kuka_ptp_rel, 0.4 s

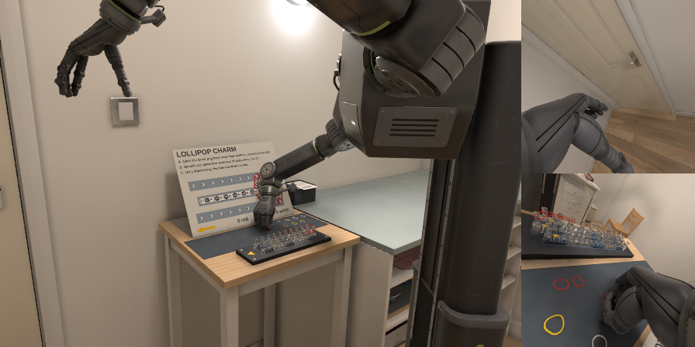R joints -11 55 -9 67 103 -69 -107, 294 -453 0, -7 2 -100, 28 96 0, 0, tips 14 36 91, 16 44 92, 5 37 62, -8 34 56, -18 33 50. L joints 124 28 -112 98 83 -67 72, 568 70 461, 0 0 -100, -100 0 0, 81, tips 13 10 103, 18 -89 104, 3 -89 105, -11 -90 102, -24 -88 86. Torso joints 859. Base. Camera 238 682 466, 7 -97 -23, -100 -8 1

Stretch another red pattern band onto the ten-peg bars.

R: PTP_REL {A1 -1.71, A2 1.10, A3 0.93, A4 2.80, A5 0.44, A6 0.48, A7 1.70}
R: SET_thumb({thumb_x 0.0, thumb_y 1.6, thumb_z -0.8})
R: SET_index({index_x 0.0, index_y -1.5, index_z -0.8})
R: SET_middle({middle_x 0.0, middle_y 0.0, middle_z -4.3})
R: SET_ring({ring_x 0.0, ring_y 0.0, ring_z -2.3})
R: SET_little({little_x 0.3, little_y 0.8, little_z -3.2})
L: PTP_REL {A1 0.06, A2 0.09, A3 0.00, A4 0.17, A5 -0.03, A6 -0.02, A7 0.08}
